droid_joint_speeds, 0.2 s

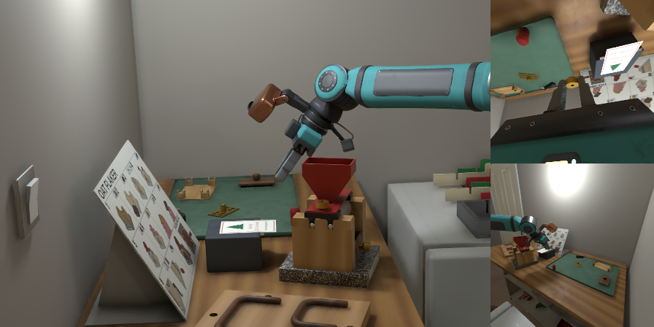R joints 41 -10 104 26 60 -50, 567 -324 152, 58 1 -82, -1 100 0, 23. Base. Camera 557 1390 616, 5 -97 -25, -100 -4 -5

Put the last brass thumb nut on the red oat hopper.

[-0.07, -0.37, 0.22, -0.09, 0.10, 0.17, 0.90, 0.000, 0.000, 0.00]
